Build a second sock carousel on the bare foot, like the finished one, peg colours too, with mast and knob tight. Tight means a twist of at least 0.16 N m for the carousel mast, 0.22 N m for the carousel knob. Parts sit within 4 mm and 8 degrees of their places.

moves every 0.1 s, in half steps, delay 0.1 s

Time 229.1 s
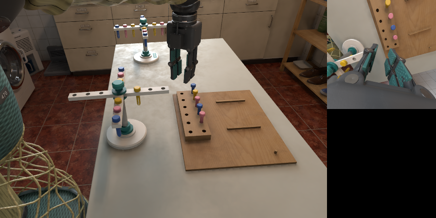C538 R517589401500600500590500455030e468508295

R530530503500462500500e519534505
R527534503500464500500
R530540503499464498500
R528546504501466497500
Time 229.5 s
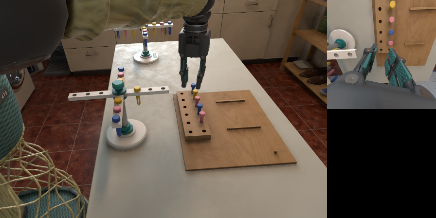C538 R524596402499600500598501482030e472515297

R528552504502472499500e520542507
R527558503500478500500e519542510
R524560502500484500500e518538511
R520556502499488498500e515534510
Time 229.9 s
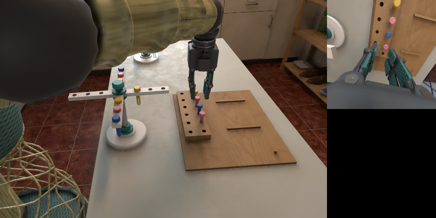C538 R531608403500600500600500503030e476524300

R513548502
R510540501500498500500
R505526501
R501516502
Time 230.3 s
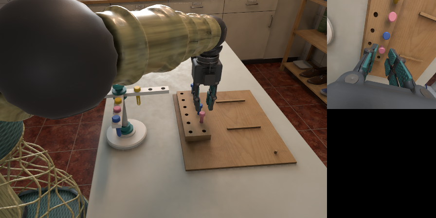C538 R533617403500600500600500507030e478528301

R498508501
R498504501
hold
hold
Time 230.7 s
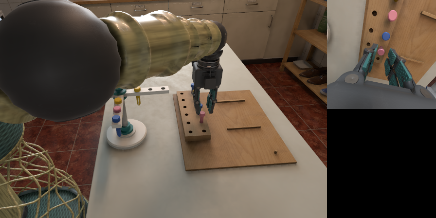C538 R534620403500600500600500507030e479529302

hold
R498510501
R497520499
R498524501e503516498
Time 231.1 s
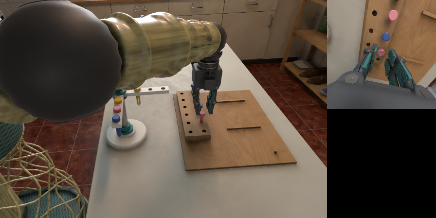C538 R533622403500600500600500507030e479530302

R498520501
R500512500
hold
hold
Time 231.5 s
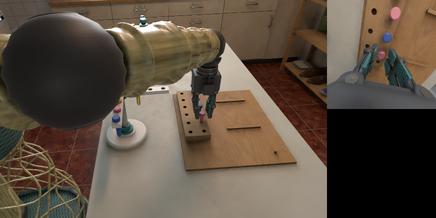C538 R533625403500600500600500507030e479532302

R500500500500500500470
hold
hold
R498500501
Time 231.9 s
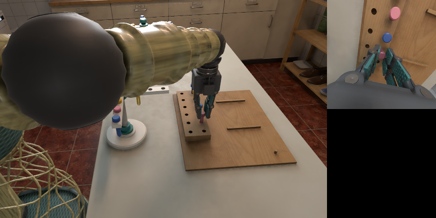C538 R533625403500600500600500507017e479532302

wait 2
R500480500
R498458501
R493436500502504499500e490470490
R486428499500512500500e486466487
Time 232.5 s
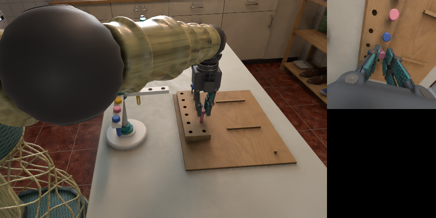C538 R533619403500600500600500507017e478527301

R485434497500524500500e485462490
R483448498500532500500e485464495
R481458499500536500500e485466495
R481460499500536500500e486468496
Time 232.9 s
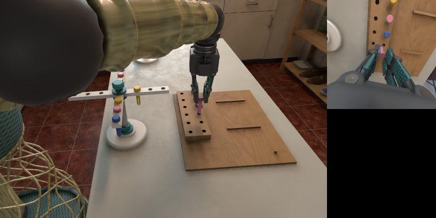C538 R530607403500600500600500491017e475521299

R483460498500536500500e486468496
R481462499501536502500e485468497
R481462499500536500500e485470497
R480462498498536501500
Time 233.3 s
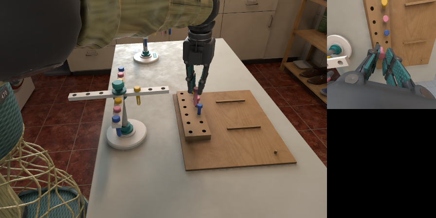C538 R526599403500600500593500463017e472514298

R480462498500538500500
R481464499500536500500
R481462499501536502500
R480462498501536502500e482470497
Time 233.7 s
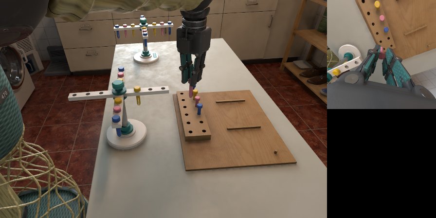C538 R521589402500600500577500436017e467504298

R478464499500536500500e483472494
R478464499500536500500e480470498
R476466498498536501500e478468499
R473468497498536501500e477468497
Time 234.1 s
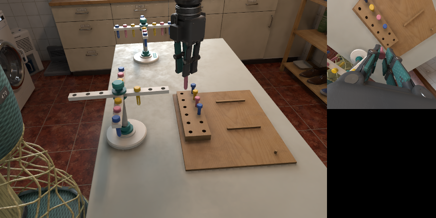C538 R517581402500600500556500417017e462498297

R468472498500536500500e476468495
R464476498500536500500e475468493
R457482497500534500500
R451486496501530502500
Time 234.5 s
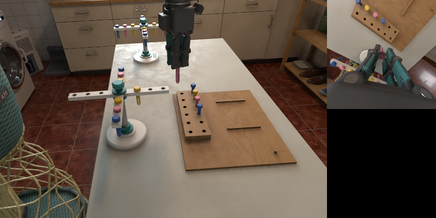C538 R509576401500600500531500405017e457490295

R449494495501526502500
R446500494500520500500e478480485
R449508495500514500500
R453514495500510500500
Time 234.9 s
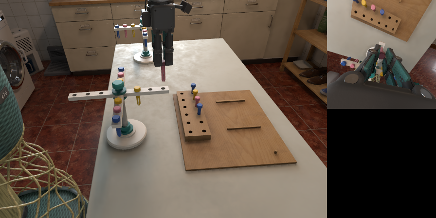C538 R498575400501600500514500401017e451485293

R465516495
R476516498
R487514501
R493510500
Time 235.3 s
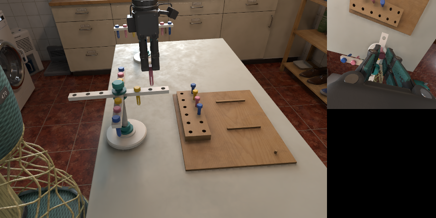C538 R491578399501600500511500401017e450484292

R497506499
hold
hold
hold
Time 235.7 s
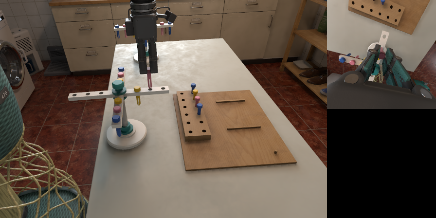C538 R490580399500600500511500401017e450484292

R499504503e506508499
R498510501
R500520500
R500524500
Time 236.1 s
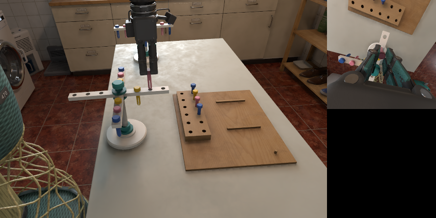C538 R490582399500600500511500401017e451485292

R500528500
R500532500
R500538500
R500538500e516518504
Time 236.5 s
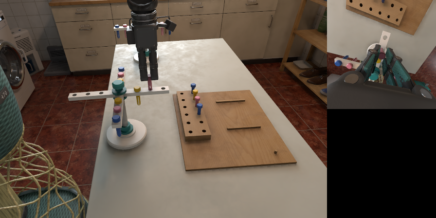C538 R490587399501600500511500401017e453486293

R500538500
R500538500
R500536500
R500530500
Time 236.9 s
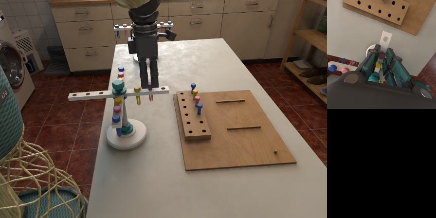C538 R490594399501600500511500401017e455489294

R500520500
hold
R500504500
R500500500500500500513
hold
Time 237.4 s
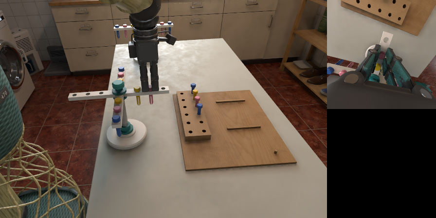C538 R490595399501600500511500401017e455489294

hold
R498498501
hold
hold
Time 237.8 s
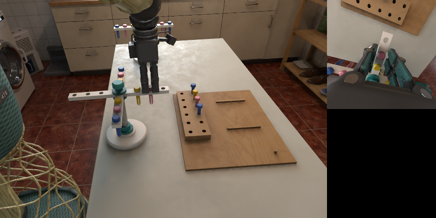C538 R490595399501600500511500401030e455489294

hold
R501480502e497500495
R506462503500498500500
R521458509500488500500
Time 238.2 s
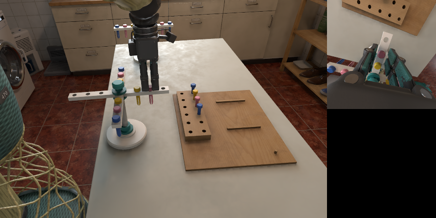C538 R491591399501600500512500401030e454488293

R536468514498476501500
R540484516498468501500
R537492516500464500500e524528505
R533496513500462500500e525532504
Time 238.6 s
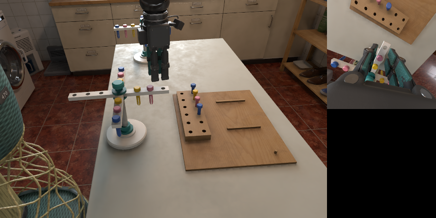C538 R498586402500600500530500405030e456490295

R535498512500462500500e523528508
R536502514500462500500e522526510
R534504515500462500500e521526513
R534508515500462500500e521526513
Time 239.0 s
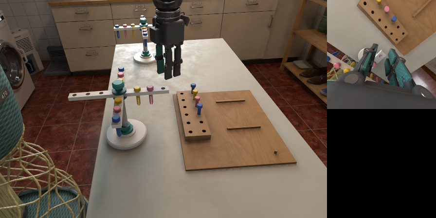C538 R507586405499600500559500419030e463498297

R535510512499462498500e521528513
R533514513501462497500e520530511
R530516512502464499500e520530511
R530518512500464500500e520530511
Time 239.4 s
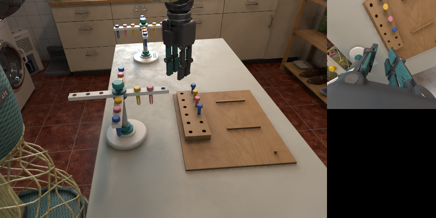C538 R513589408500600500578500437030e466503299

R528522512500462500500
R528524512500462500500
R527526510499462498500
R524526509499462498500e518532511
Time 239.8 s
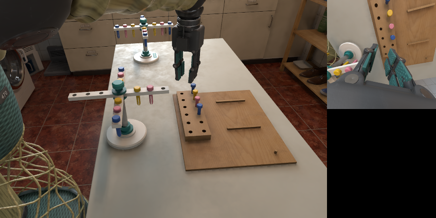C538 R520594410500600500594500465030e472511303

R522530510500462500500
R526534508502466499500
R524538509502468499500
R525544511500470500500e518538515
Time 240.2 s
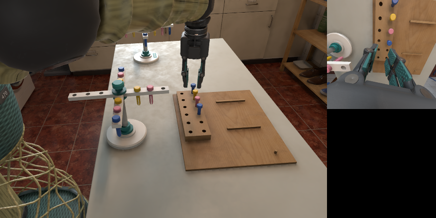C538 R525601412500600500599500488030e475516305

R526550513499476498500e519540517
R525554511499484498500e516536516
R520552507500490500500e514532515
R515546505500494500500e512530512
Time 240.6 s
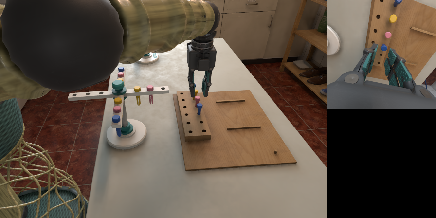C538 R531613414499600500600501505030e479526310

R512536505
R506526503
R501516502
R500508500
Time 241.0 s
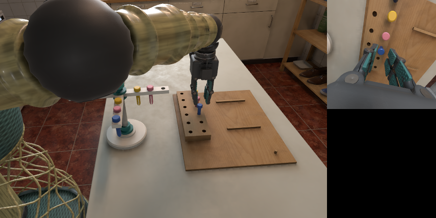C538 R533619415500600500600500507030e481530311

hold
R500500500
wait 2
R498510501
R496520500
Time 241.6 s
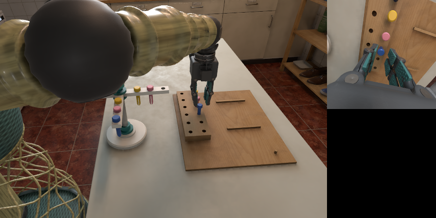C538 R533620415500600500600500507030e481530311

R497524499
R500520500
R498512501
R498504501
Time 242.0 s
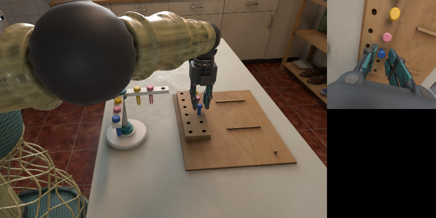C538 R532625415500600500600500507030e481532312

hold
R500500500500498500470
hold
hold
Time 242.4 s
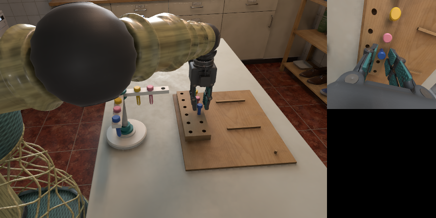C538 R532625415500600500600500507022e481532312

hold
hold
hold
R500480500e497494495
R498456501500502500500e493482492
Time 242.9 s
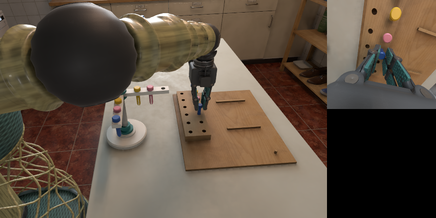C538 R532624415500600500600500507017e481532311

R493436500500506500500e490470490
R488432495500512500500e486462487
R484438493500522500500e485462486
R482450492500532500500
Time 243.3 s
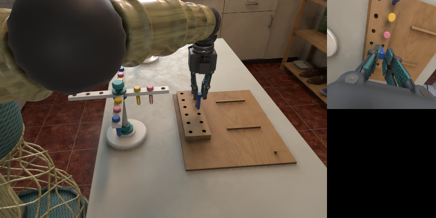C538 R531612414500600500600500500017e479526310

R482460492500536500500
R482464492500538500500
R481464490501538502500e487472489
R482464492501536502500e486474487
